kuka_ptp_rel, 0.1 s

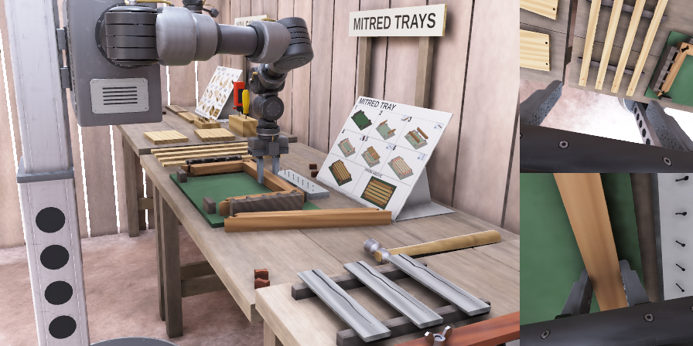R joints 89 -10 -116 81 -65 3 92, 475 41 37, 1 0 -100, 100 -1 1, 34. L joints -8 134 10 111 -70 40 126, 386 502 389, 0 0 -100, 0 -100 0, 110. Torso joints 712. Base. Camera -81 -1267 434, 36 90 -26, 93 -37 0

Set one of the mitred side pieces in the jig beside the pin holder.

R: PTP_REL {A1 -0.06, A2 -0.18, A3 -0.04, A4 -0.32, A5 -0.05, A6 0.17, A7 -0.10}
R: GRIP(45.3)
L: PTP_REL {A1 -0.03, A2 -0.02, A3 -0.03, A4 -0.06, A5 0.00, A6 -0.01, A7 -0.07}
